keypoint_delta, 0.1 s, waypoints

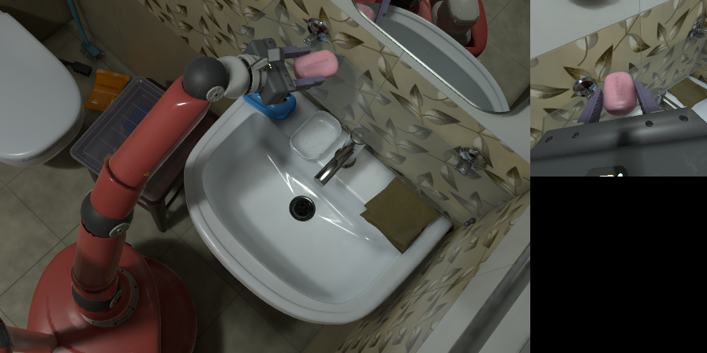R 177 913 531, 86 35 36, 39 0 -92, 55. Camera 2046, 9 94 32, 99 -10 0

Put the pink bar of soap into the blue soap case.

R440496509531514440491513439
